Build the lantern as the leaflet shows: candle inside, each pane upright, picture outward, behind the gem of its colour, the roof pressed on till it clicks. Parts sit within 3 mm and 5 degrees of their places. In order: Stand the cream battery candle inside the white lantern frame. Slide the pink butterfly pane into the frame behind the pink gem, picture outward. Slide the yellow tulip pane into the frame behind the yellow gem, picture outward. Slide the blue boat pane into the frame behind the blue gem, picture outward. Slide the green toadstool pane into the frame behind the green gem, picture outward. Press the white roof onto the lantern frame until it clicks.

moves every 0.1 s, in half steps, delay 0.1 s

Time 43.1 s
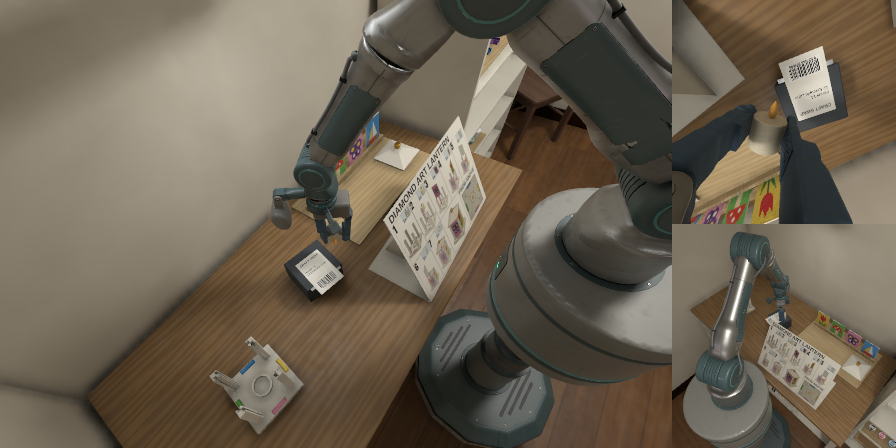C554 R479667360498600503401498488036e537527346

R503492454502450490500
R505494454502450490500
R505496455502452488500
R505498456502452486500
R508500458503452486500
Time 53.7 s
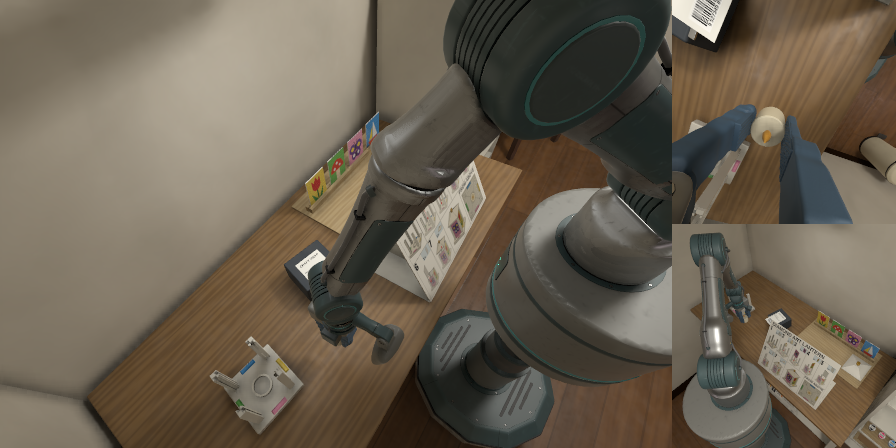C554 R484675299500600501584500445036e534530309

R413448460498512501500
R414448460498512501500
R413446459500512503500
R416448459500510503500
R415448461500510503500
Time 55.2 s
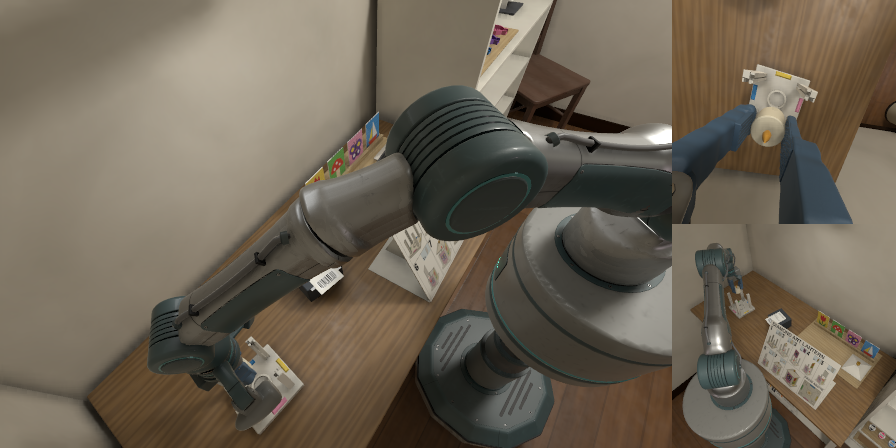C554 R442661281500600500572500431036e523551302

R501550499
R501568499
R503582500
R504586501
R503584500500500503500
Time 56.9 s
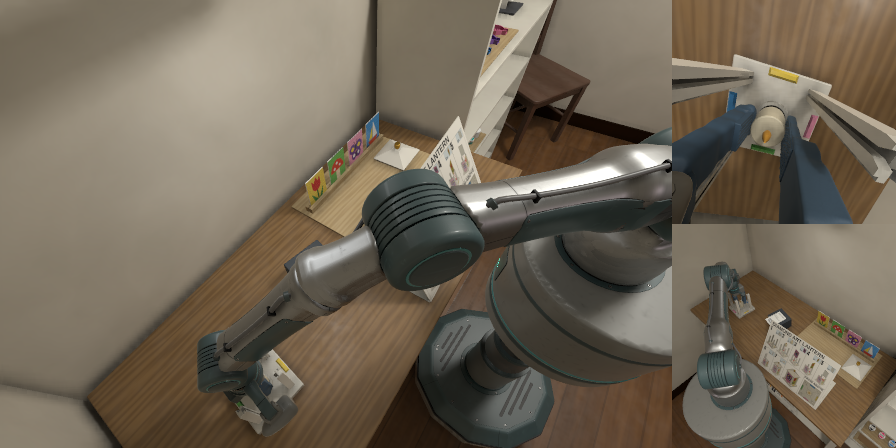C554 R442694280500600500572500431036e516573300

R503508500
R503506500
hold
hold
hold
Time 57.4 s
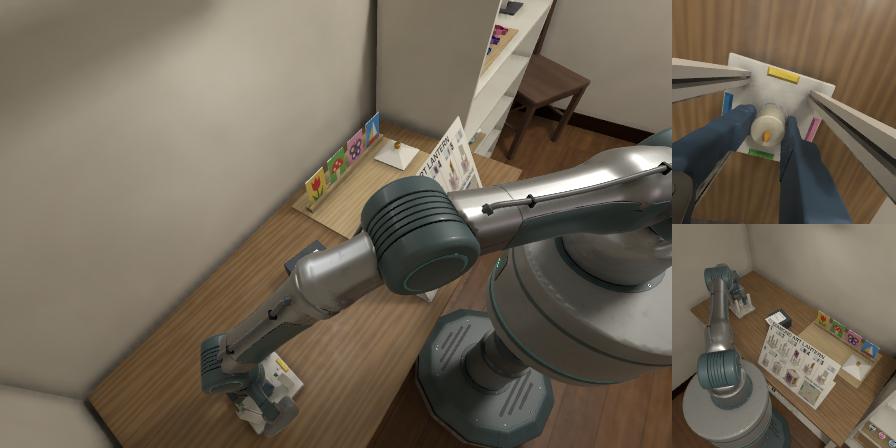C554 R442697280500600500572500431036e516575300

hold
hold
R503496500500500500513
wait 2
R504498501
R506490500
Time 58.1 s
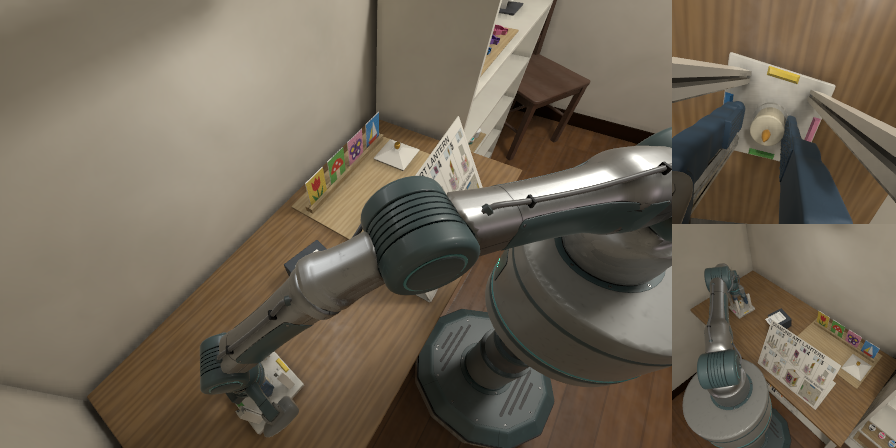C554 R442697280500600500572500431049e516576300

R506478497
R504452496
R504424499
R504398501
R504384501
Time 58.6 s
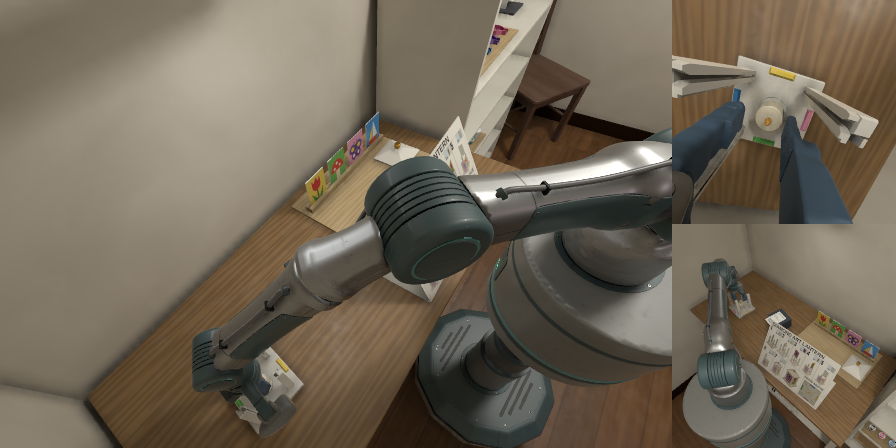C554 R442686280499600500572501431049e518568300

R505384509
R511392523
R520420553
R529460585499498499500
R536490607
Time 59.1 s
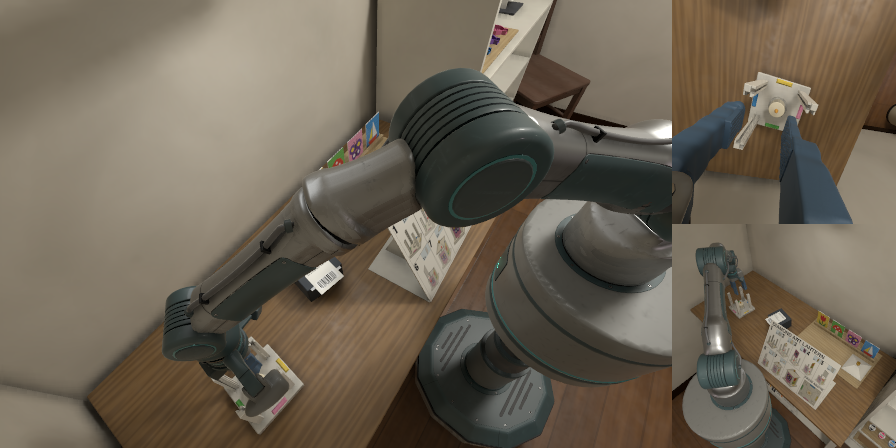C554 R445661290500600500573500431049e524545307

R537500614501498499500
R539498614
R540498613501498499500
R540496613500498500500
R538498615500498500500
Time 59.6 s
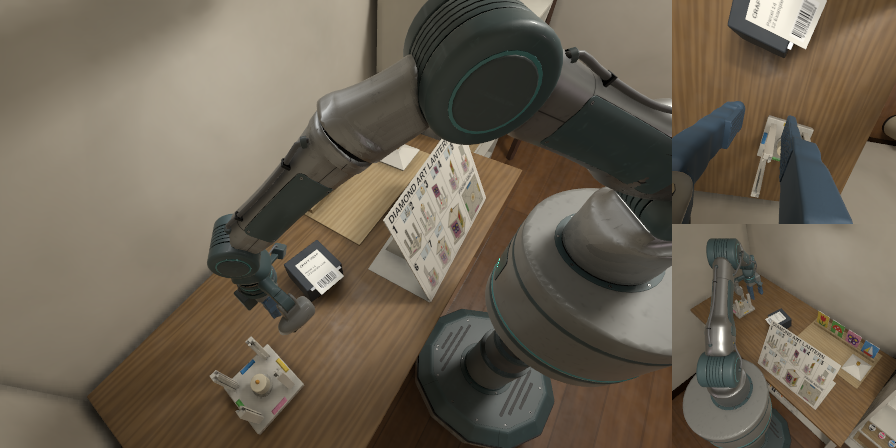C554 R454662316500600500574500433049e527537319

R537496615501498499500
R538498614501498499500
R538498611503498500500
R539498613503498500500
R539498613
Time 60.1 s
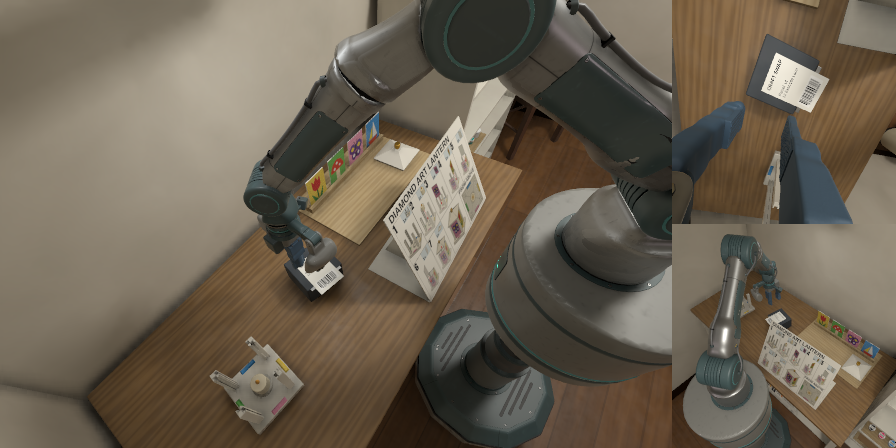C554 R463662345500600500575500434049e531532335

R537498614500498500500
R539498615
R539496615502498499500
R540498614
R538498612503498500500
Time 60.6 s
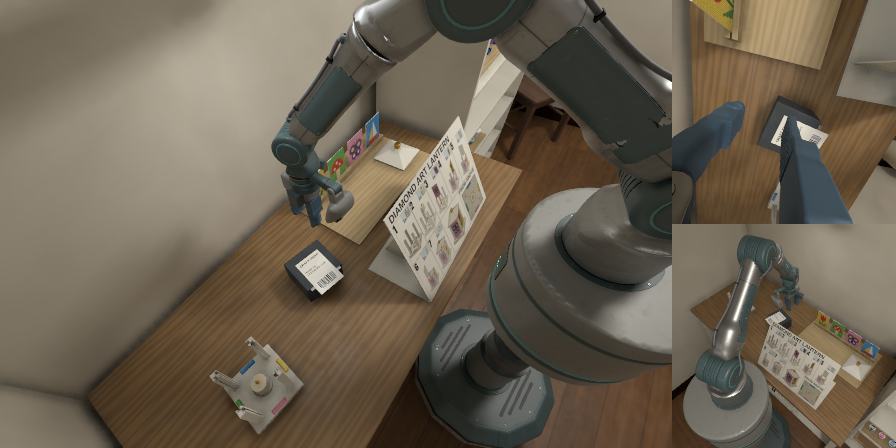C554 R472662374500600500576499435049e536530351

R538498612
R537498612500496500500
R540498613
R539498613
R540498612503498500500
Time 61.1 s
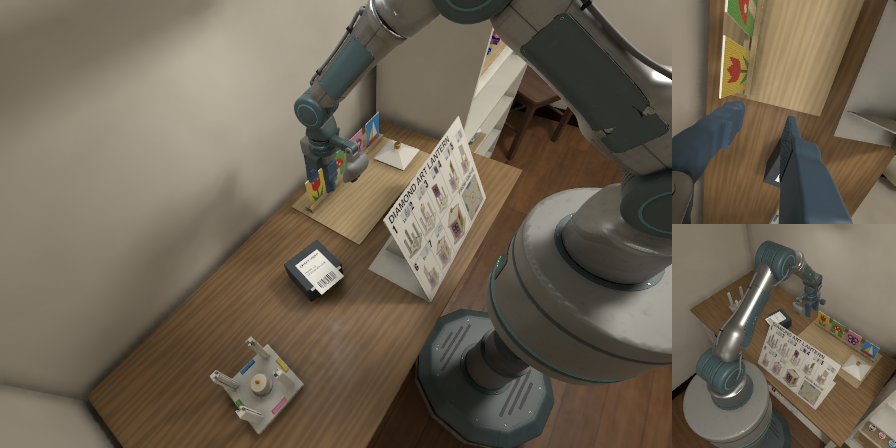C554 R482662406500600499578499437049e542533370

R540498612
R538498614503498500500
R537498614
R538500613502498499500
R540498611
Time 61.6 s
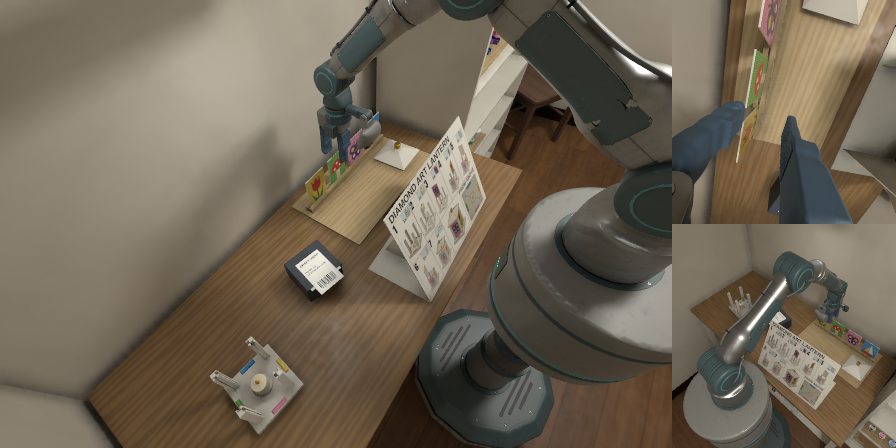C554 R492663435501600500579499439049e548539385

R538498610503498500500
R537498610501498502500
R535500607
R533508596502498499500
R523516570
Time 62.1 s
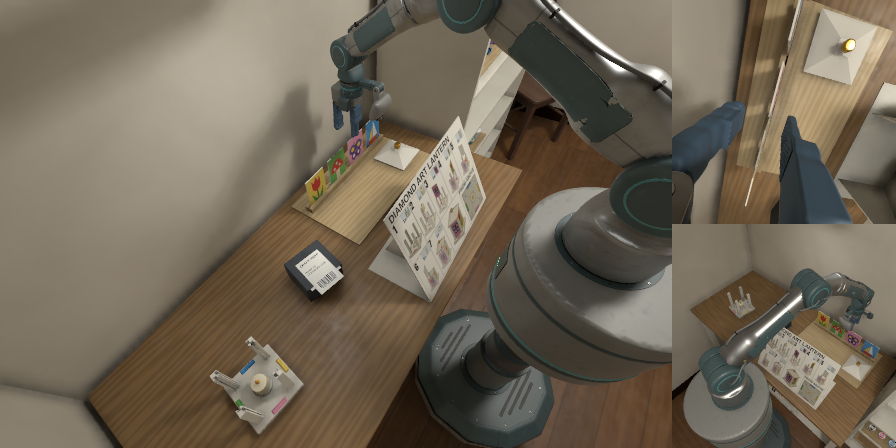C554 R501663463501600499580499440049e553552399

R512524533
R503520508
R499510496
hold
hold
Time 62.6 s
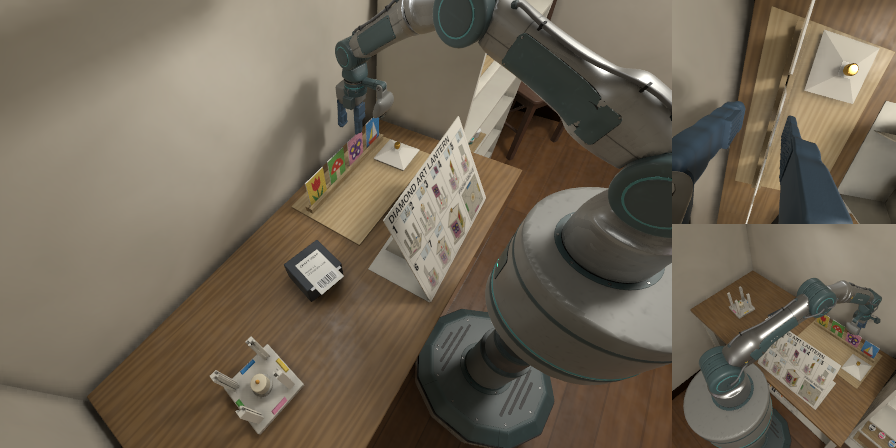C554 R502668468501600500580499440049e553557401

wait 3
R500498493
hold
hold
R500496497
hold
R500498497500500500477
